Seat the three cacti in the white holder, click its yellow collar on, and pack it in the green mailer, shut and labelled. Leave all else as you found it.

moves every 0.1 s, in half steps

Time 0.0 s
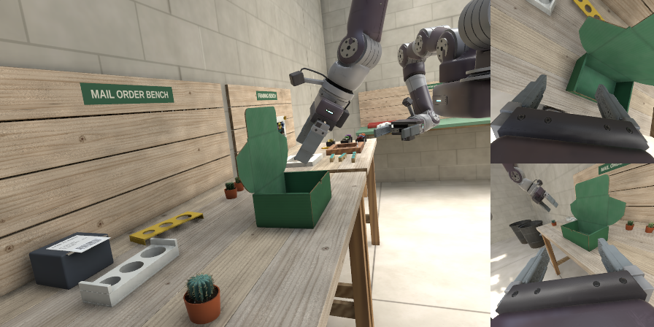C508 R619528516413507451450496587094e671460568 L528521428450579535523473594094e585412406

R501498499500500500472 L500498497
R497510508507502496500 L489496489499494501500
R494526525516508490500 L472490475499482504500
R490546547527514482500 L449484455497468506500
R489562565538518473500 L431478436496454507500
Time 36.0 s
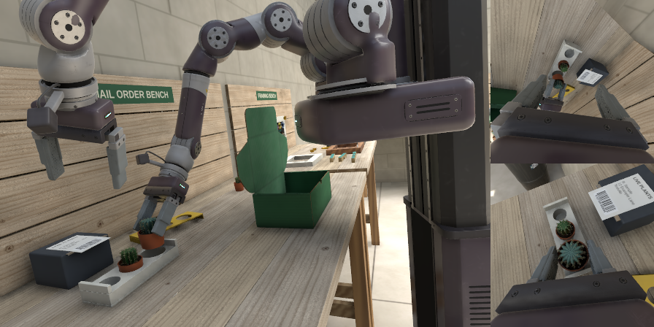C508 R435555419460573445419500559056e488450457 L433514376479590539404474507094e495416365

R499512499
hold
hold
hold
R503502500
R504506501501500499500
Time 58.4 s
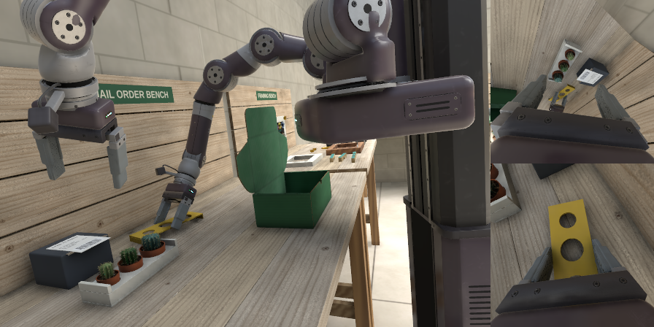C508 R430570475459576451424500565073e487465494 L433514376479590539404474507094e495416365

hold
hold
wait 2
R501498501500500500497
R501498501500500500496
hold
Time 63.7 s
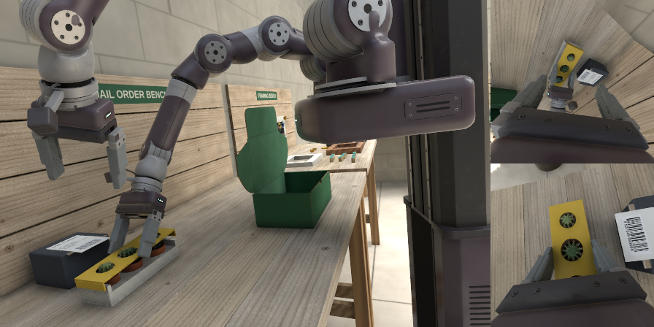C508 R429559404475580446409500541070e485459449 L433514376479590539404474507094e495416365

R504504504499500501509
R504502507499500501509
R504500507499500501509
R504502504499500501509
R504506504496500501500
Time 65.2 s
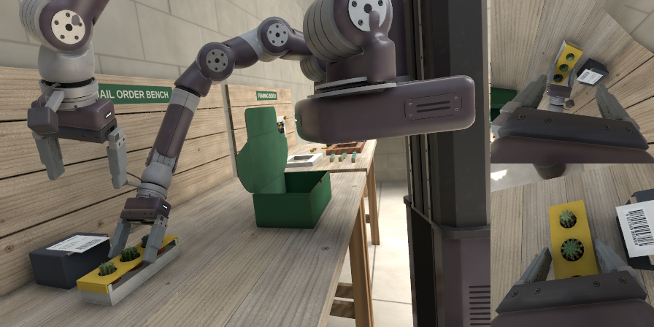C508 R429562405473576441409500541082e486463451 L433514376479590539404474507094e495416365

R504486501
R504478501
R501474501
R501476501
R501484501
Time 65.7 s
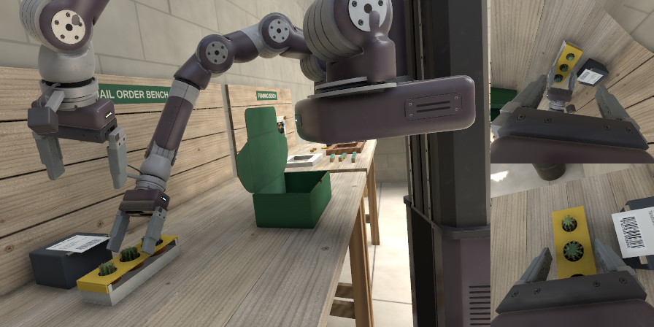C508 R429557405473576441409499541083e486459451 L433514376479590539404474507094e495416365

hold
hold
R504498501500500500467
hold
hold
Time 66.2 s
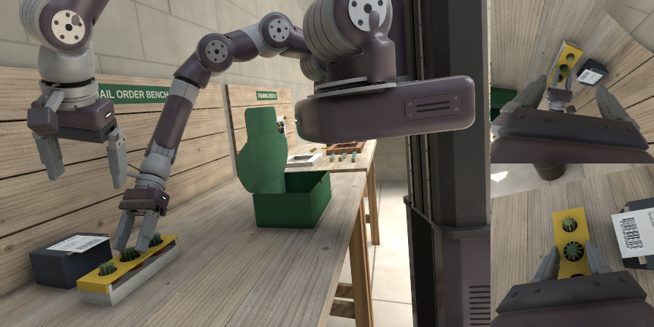C508 R430557405473576441409500541050e486458451 L433514376479590539404474507094e495416365

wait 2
R500502500
R500508500
R501510499
R500508500
R500510500
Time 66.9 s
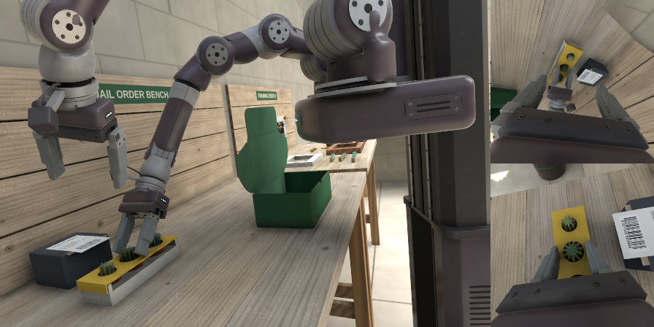C508 R429559405473576441409500541050e486460451 L433514376479590539404474507094e495416365

R500516500
R501520501
R500524500
R500528500
R500500500501500499500
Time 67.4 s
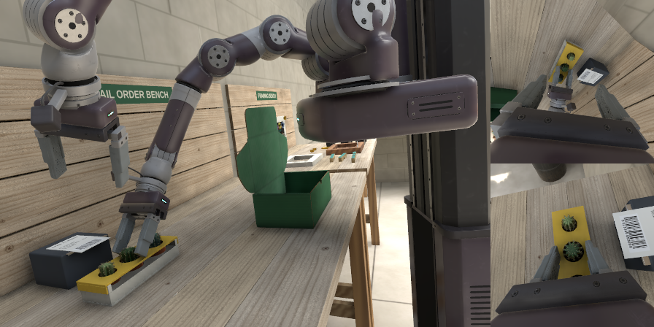C508 R429559405472575440409500541050e485462451 L434513376478590539404474507094e495416365

hold
hold
hold
hold
hold
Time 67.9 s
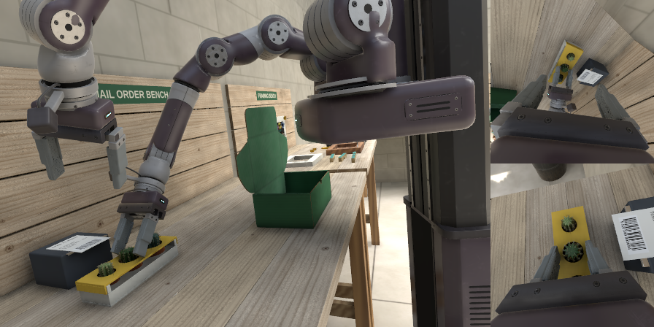C508 R429559404473575440409500541049e486461451 L433514376479590539404474507094e495416365

R506482503
R504464507503500500500
R497452528507500499500
R489452554510500496500
R480462579513500493500
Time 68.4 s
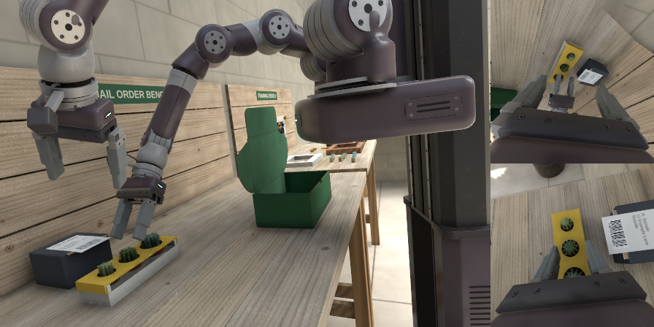C508 R428550410474578444409499541050e486452453 L433514375479590539404474507094e495416365

R473474595516500493500
R472486602517500492500
R470490603517500492500
R472494599517500492500
R474498593516500493500
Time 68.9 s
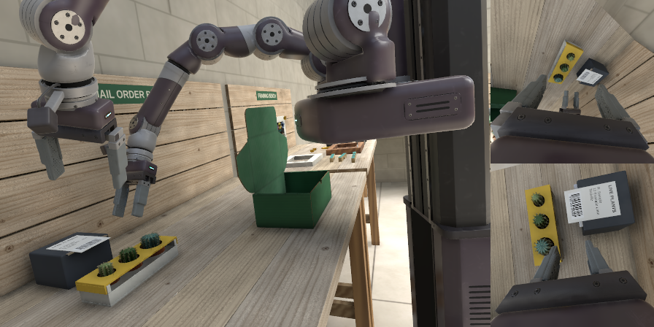C508 R420546436480587455409500541050e482449465 L433514376479590539404474507094e495416365

R482500572514500494500
R489500551510500496500
R494500528
hold
R504498501501500501500
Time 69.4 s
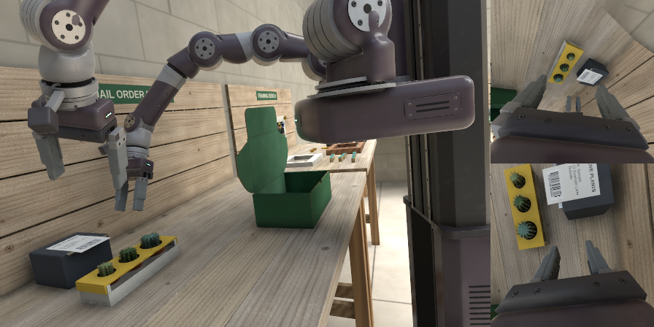C508 R416546447483591461409500541050e481452470 L433514376479590539404474507094e495416365

R503498500
hold
B499501500
B495507500
B487518500
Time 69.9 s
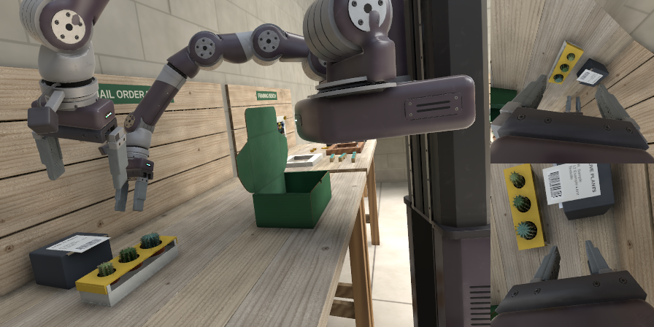C508 R417547447483591461409500541050e482451469 L433514375479590539404474507094e496416364

B478531500
B471540501
B467545501
R504496496 B468545501
B472539501
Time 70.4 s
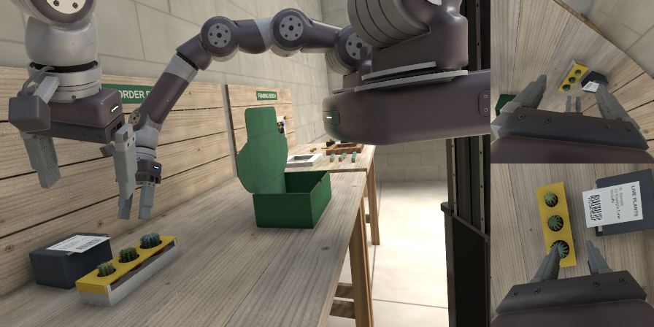C508 R429546422482591462409499541050e493451446 L446514350478589539404474506094e507416341

B478530501
B487518500
hold
hold
hold
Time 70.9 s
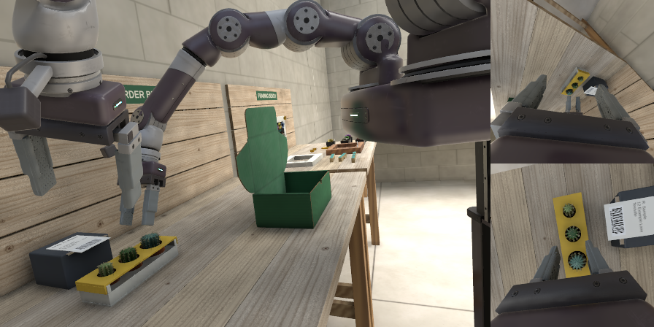C508 R433546413483591462409500541050e497452436 L449514342479590539404474506094e512416332

hold
hold
hold
hold
hold
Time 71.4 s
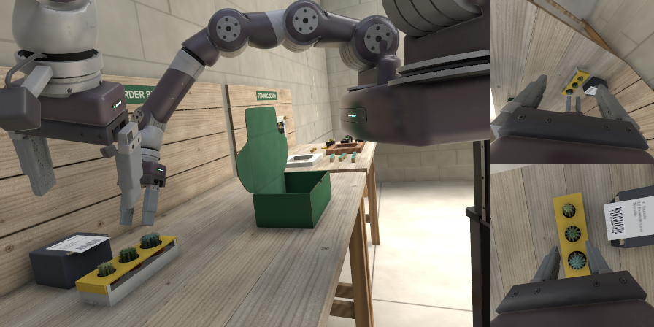C508 R433546413483591462409500541050e497451436 L450514341478590539404474506094e512416332

hold
hold
R503520500500500500540
R501544499500500500540
R499560496500500500526
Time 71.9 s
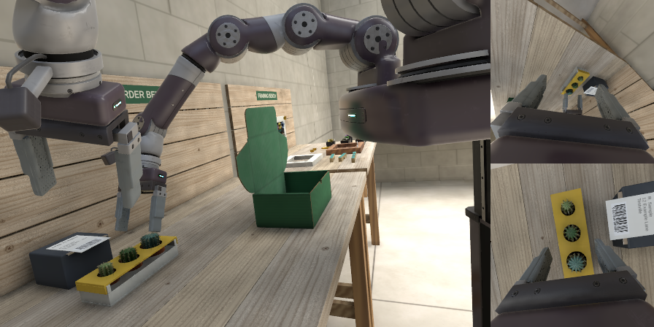C508 R433551413483591462409500540090e496456436 L450514342478590539404474506094e512416332

R497564492
R496560487499502501500
R496550484
R496540484
R496532487
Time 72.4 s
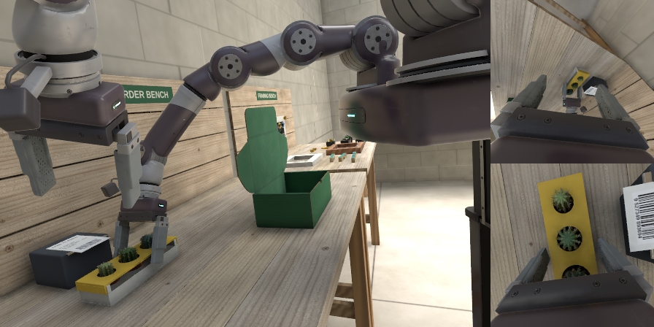C508 R431566409483591461409500541093e496472434 L449514342479590539404474506094e512416332

R499518493
hold
hold
hold
hold
R501498501500500500497
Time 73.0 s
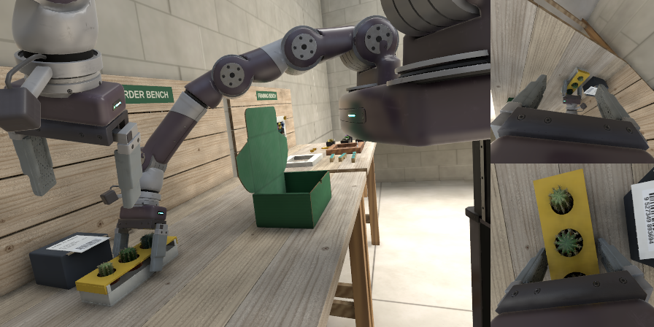C508 R430569408482591461409500541093e496475433 L449514342479590539404474506094e512416332

R501498501500500500496
R504498501500500500497
R504498501
R503498500500500500497
hold
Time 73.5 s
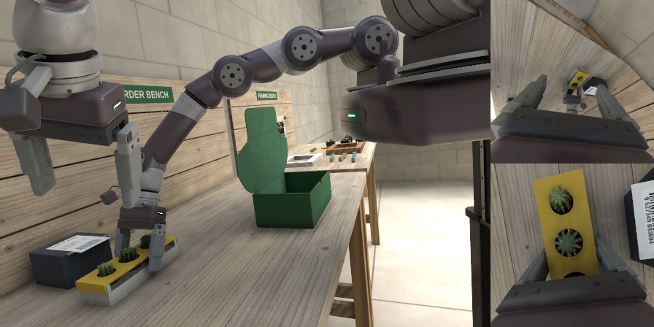C508 R430569408483591461409500541084e496475433 L449514342479590539404474506094e512416332

R504498501500500500497
R503498503
R501498501500500500497
hold
R503498500500500500497
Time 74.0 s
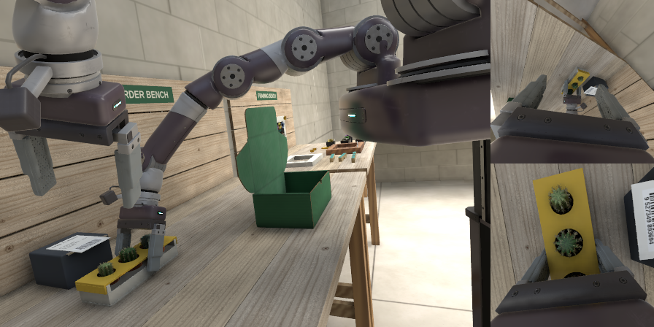C508 R430569408483591461409500541078e496476433 L449514342479590539404474506094e512416332

hold
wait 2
R503478500
R504456501
R514436500
R534430500
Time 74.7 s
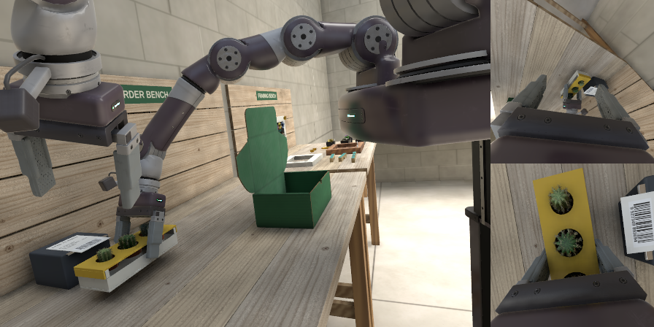C508 R432560408483591462409500541078e496466433 L449514342479590539404474506094e512416332

R559434497499500501500
R582442497
R596448497
R600450499
R602450497
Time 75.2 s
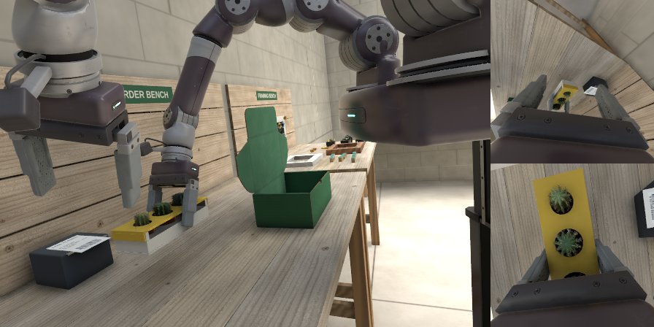C508 R455546407481590462409499542078e503439432 L449514342479590539404474506094e512416332

R599452497
R599452497500500500500
R600452496
R602452494
R600454499500500497500
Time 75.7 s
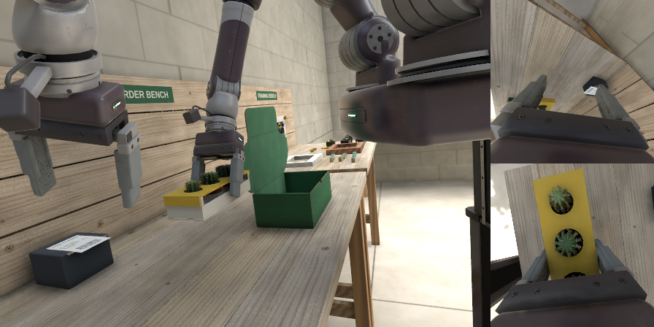C508 R481534406481591462409498542078e520421432 L449514342479590539404474507094e512416332

R600458510
R599462520499500499500
R596472537
R592482552
R583490567
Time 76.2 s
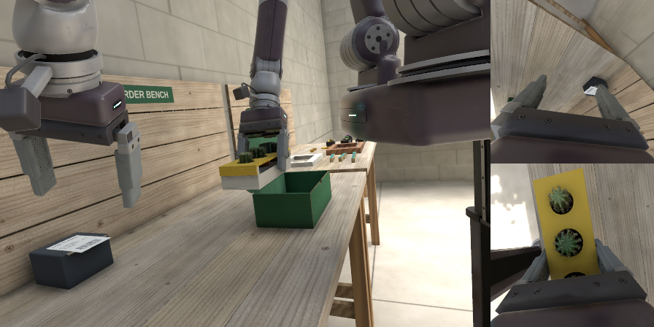C508 R506527415481590462410499543078e539410436 L449514342479590539404474507094e512416332

R576496576e537486545
R572500581e518488552 Le500500500
R566500586
R561500589
R555498592
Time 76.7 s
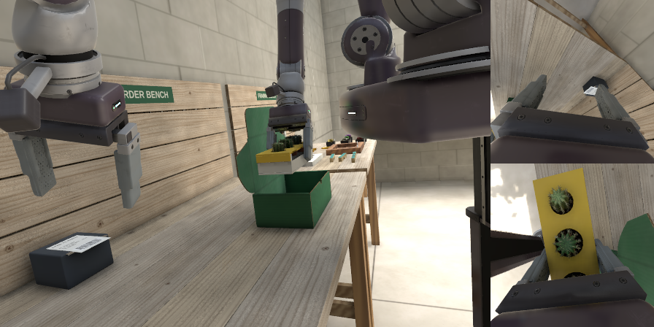C508 R523527438481590462409499542078e547407451 L449514342479590539404474506094e512416332

R552498595
R549500598501498499500
R549502598
R548502596
R555508592
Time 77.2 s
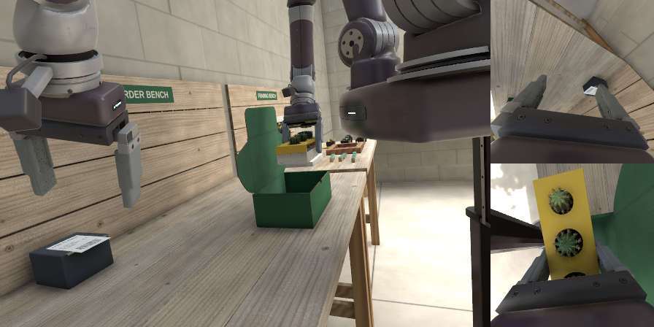C508 R536527464482590461409499542078e554408470 L449514342479590539404474506094e512416332

R562518585
R568532565
R569542547500502500500
R557538528
R541526516
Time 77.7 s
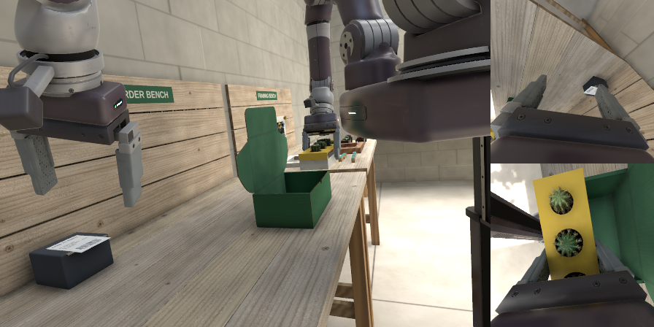C508 R552536478481590461410499543078e565416486 L450514342479590539404474507094e512416332

R523512506
hold
R501498499
hold
hold
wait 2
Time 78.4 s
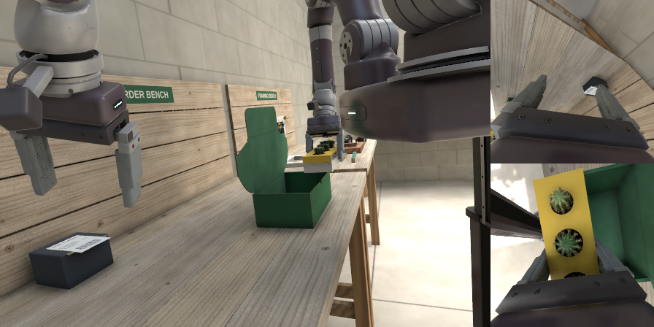C508 R554538478482591462409499542078e567418488 L449514342479590539404474506094e512416332

R501498496
hold
R501496499
hold
hold
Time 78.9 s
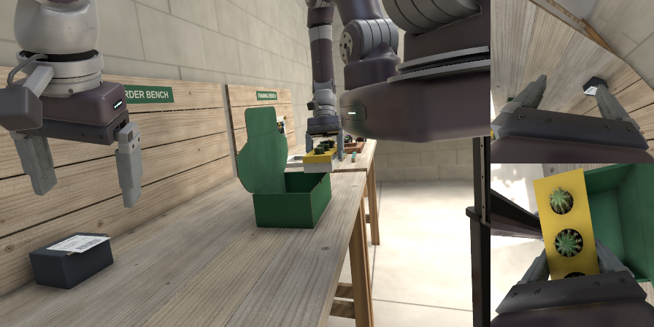C508 R553538478482591462409499542078e567418488 L449514342479590539404474506094e512416332

R482502501e484506493 Le506508503
R459506504500502500500
R442506504
R434508507
R432510508500500500500
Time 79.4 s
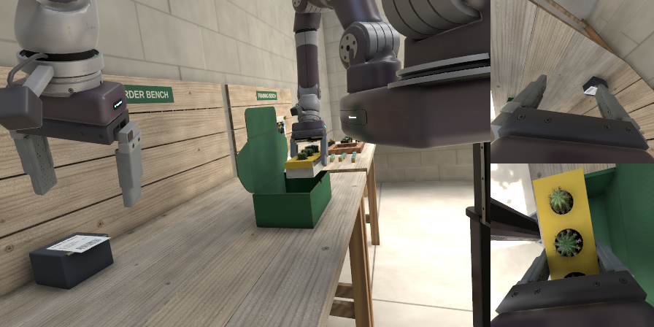C508 R540540479482591462410500543078e558420487 L449514342478590539404474506094e512417332

R436514507
R450528504
R467542501
R484552501
R497558500
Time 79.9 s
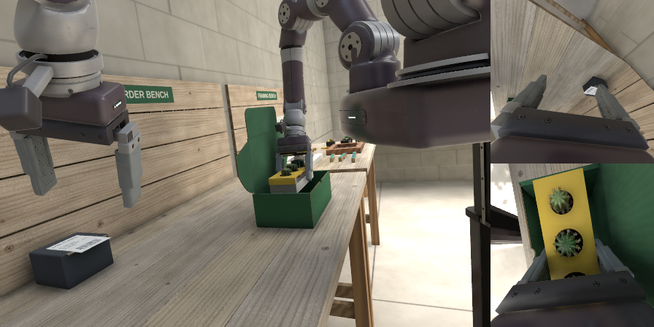C508 R530551481482591462410500543078e547430490 L449514342479590539404474506094e513417332

R503560500
R504558499
R501550499
R501540499
R503522497
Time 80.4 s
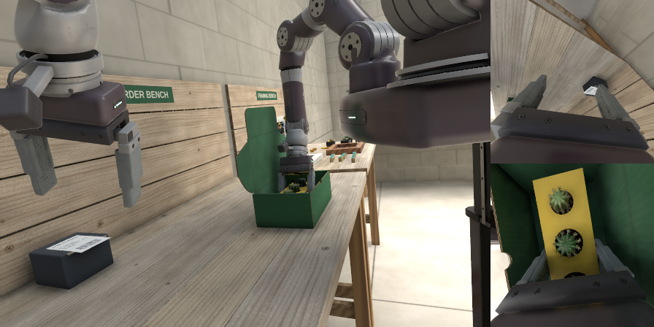C508 R530565481482590461410500543078e545444494 L449514342479590539404474506094e513417332

R503504500
hold
hold
hold
R501498499
R501502499
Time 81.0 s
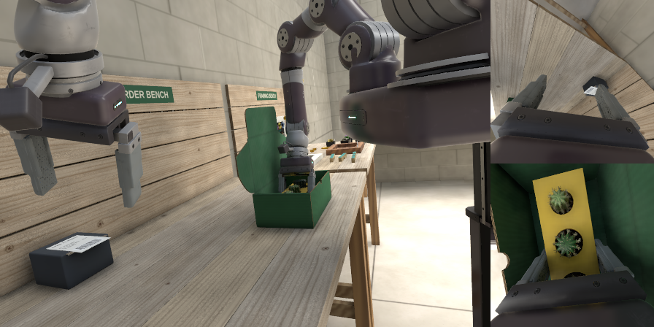C508 R530566481482591462410500543078e545445494 L449514342479590539404474506094e512417332

R501506499
R501508499
R501508499
R503506497
hold
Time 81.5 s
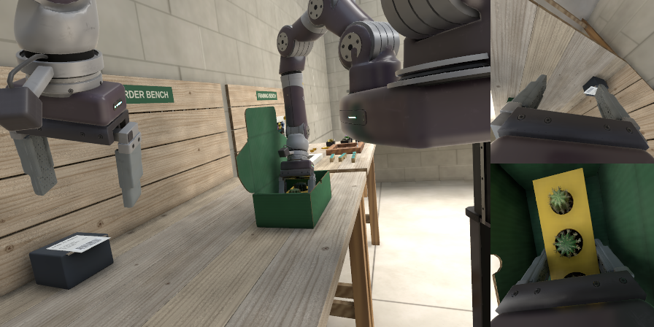C508 R530569480482591462410500543078e545448495 L449514342479590539404474506094e512417332

hold
hold
hold
R501500499
R501506499
R501506499
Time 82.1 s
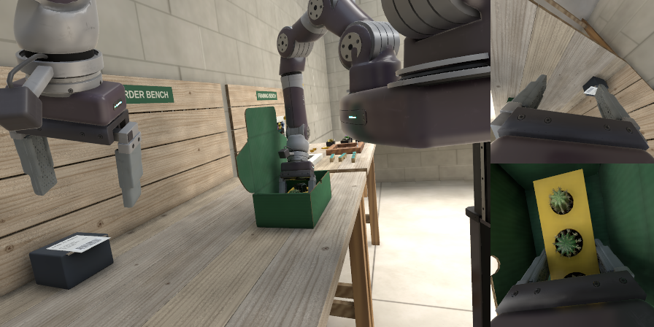C508 R530569480482591462410500543078e545448495 L449514342479590539404474506094e512417332

R501496499
hold
hold
hold
hold
hold
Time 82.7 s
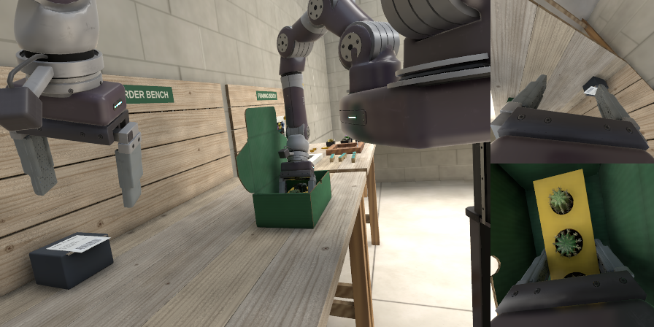C508 R530569480482591462410500543078e545448495 L449514342479590539404474506094e512417332

R501498499500500500509
hold
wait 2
R503496500
R503480500
R501462499
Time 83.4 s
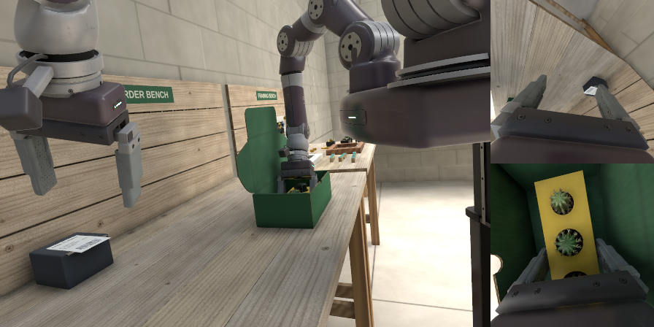C508 R530567481482591462410500543087e545447495 L449514342479590539404474506094e512417332

R501448499
R501442499
R501438499
R501438499
R501440499
